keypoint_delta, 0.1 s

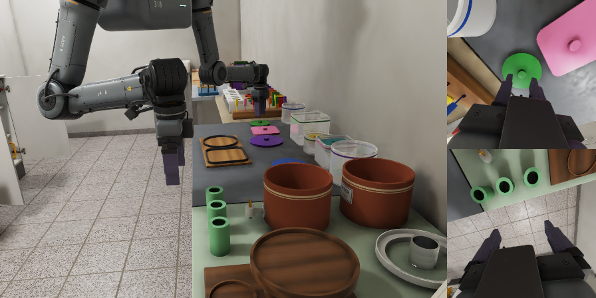R -119 303 712, 0 100 0, 0 0 -100, 94. L 171 426 1700, 0 100 0, -61 0 -79, 37. Base. Camera 488, -1 34 94, 100 4 0

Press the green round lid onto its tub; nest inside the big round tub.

R500500500 L500521499 B500500500
